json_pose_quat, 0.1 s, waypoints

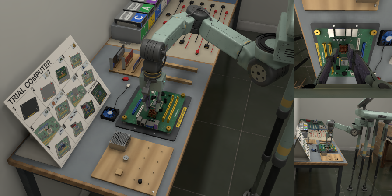R 607 187 74, 0 0 -100, 100 -1 0, 28. Base. Camera 302 1089 936, 26 -71 -65, -94 -33 -1
{"arm": {"position": [0.607, 0.187, 0.074], "rotation": [0.000, -0.709, -0.705, -0.001], "gripper": 0.028}, "base": [0.000, 0.000, 0.000]}

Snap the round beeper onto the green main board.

{"arm": {"position": [0.593, 0.248, 0.075], "rotation": [-0.001, -0.708, -0.706, 0.003], "gripper": 0.023}, "base": [0.000, 0.000, -0.001]}
